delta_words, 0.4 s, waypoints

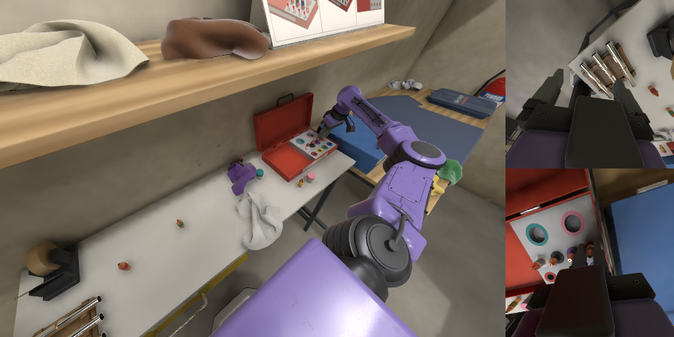R 340 498 667, -13 97 20, 85 1 53, 16. L -465 432 -102, 1 100 0, 21 0 98, 94. Base. Head -38 48. Camera 554, 0 74 67, 100 0 0

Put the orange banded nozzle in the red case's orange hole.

R left 1 down 9 close 16 L right 0 B500500500
